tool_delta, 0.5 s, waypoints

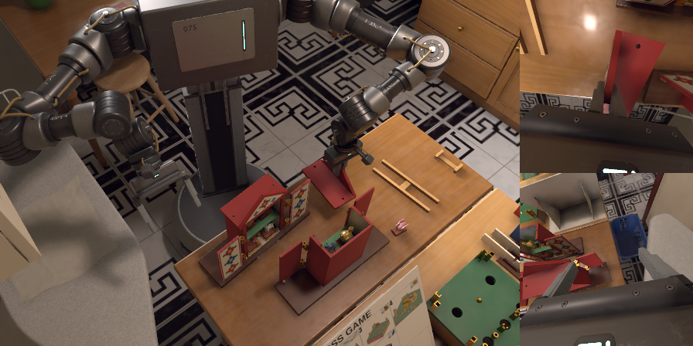R -217 973 571, 41 71 -58, -81 0 -58, 110. L 232 1198 858, 0 100 0, -85 0 -53, 10. Base. Camera 1314, -1 82 58, 100 1 0

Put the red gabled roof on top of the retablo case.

R500500500 L536505354500499483490 B500500500
